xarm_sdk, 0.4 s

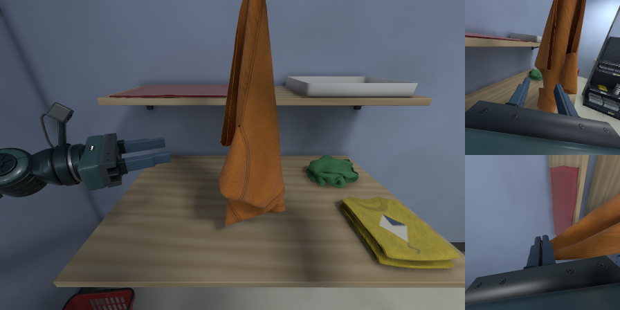R 494 -44 1334, 92 28 -27, -26 -6 -96, 3. L 444 142 1062, 46 -89 -4, -89 -45 -10, 48. Base. Head 0 28. Camera 121 0 1222, 88 0 -47, 0 -100 0
right.set_servo_cartesian([493.6, -44.0, 1334.1, -105.5, 0.9, -73.5])
right.set_gripper_position(21)
left.set_servo_cartesian([444.4, 142.2, 1062.0, -110.8, -84.0, -132.1])
left.set_gripper_position(373)
base.move(0.0, 0.0, 0.0)
head.move(-0.1, 27.9)

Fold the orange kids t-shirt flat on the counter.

right.set_servo_cartesian([499.9, -44.4, 1334.8, -107.9, -0.1, -82.8])
right.set_gripper_position(25)
left.set_servo_cartesian([437.6, 129.3, 1066.4, -46.8, -87.5, -189.7])
left.set_gripper_position(350)
base.move(0.0, -0.3, 0.0)
head.move(-0.1, 28.1)
